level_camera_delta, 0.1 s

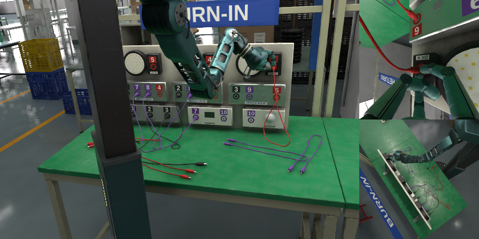R 378 348 1356, 74 49 46, -26 -42 87, 18, tips 0 30 106, 10 6 147, -9 5 148. Base. Camera 676, -3 39 92, 100 7 0

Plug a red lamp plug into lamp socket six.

R503503504500500500499t500500500i481489486m518490487 B500500500
